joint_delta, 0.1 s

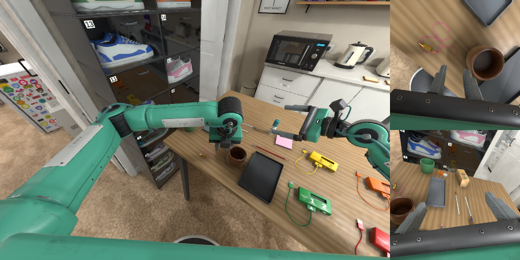R joints 6 70 3 124 -84 40 -46, 555 -318 1092, 67 66 -35, 74 -52 44, 110. L joints 81 8 -80 105 -106 98 92, 485 -91 989, 16 -4 -99, -4 -100 4, 31. Torso joints 631. Camera 137 1 1426, 72 4 -70, 5 -100 0

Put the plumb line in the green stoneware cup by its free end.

R501500499501500500501500 L490483462486448486505500
